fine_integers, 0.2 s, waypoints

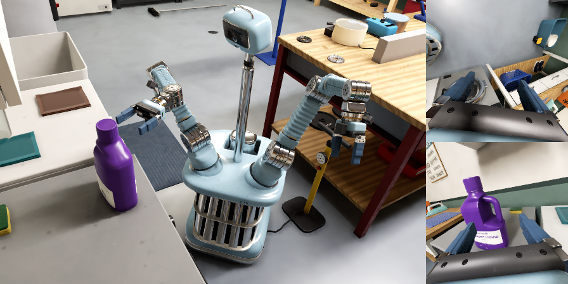R 489 -309 176, 95 -31 -2, -31 -95 -3, 94. L 336 402 116, 49 8 -87, 74 49 46, 94. Camera 1284 164 845, -76 -18 -63, -27 96 6
48865,-30857,17634,20760,-3649,20551,9369,33600,40249,11560,13354,23492,4529,9400

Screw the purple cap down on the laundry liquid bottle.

done
